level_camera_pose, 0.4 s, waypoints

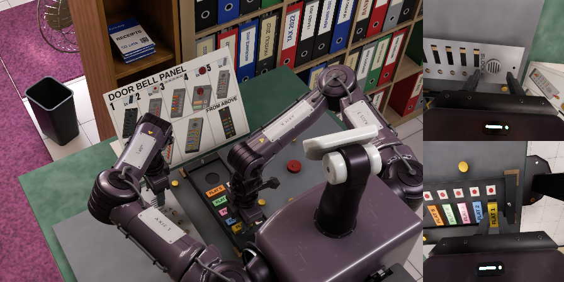R 85 1373 847, 0 100 0, 51 0 -86, 19. L -161 1349 933, 0 100 0, -51 0 86, 60. Base. Camera 1441, 0 77 64, 100 0 0
R521843462500600500551500414019 L460837483500600500449500586060 B500500500

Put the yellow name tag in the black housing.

R522843462500600500551501414000
